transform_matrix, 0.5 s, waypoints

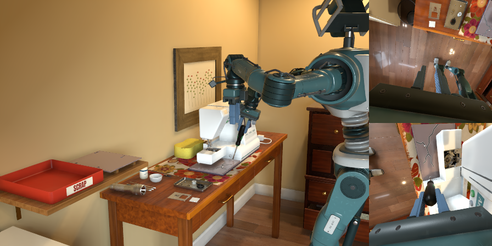R 510 -138 949, 30 -3 -95, 95 9 30, 25. L 356 328 1098, 0 0 -100, -1 -100 0, 23. Base. Camera -177 1588 1382, 50 -84 -21, -86 -51 -2
right matrix: -0.075 0.950 0.303 0.510 0.996 0.088 -0.031 -0.138 -0.056 0.300 -0.952 0.949; gripper: 0.025
left matrix: 1.000 -0.006 0.003 0.356 -0.006 -1.000 0.001 0.328 0.003 -0.001 -1.000 1.098; gripper: 0.023
base: 0.000 0.000 0.000

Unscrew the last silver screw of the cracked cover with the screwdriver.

right matrix: -0.081 0.950 0.301 0.509 0.995 0.094 -0.029 -0.138 -0.056 0.297 -0.953 0.952; gripper: 0.000
left matrix: 1.000 -0.006 0.003 0.357 -0.006 -1.000 0.001 0.328 0.003 -0.001 -1.000 1.098
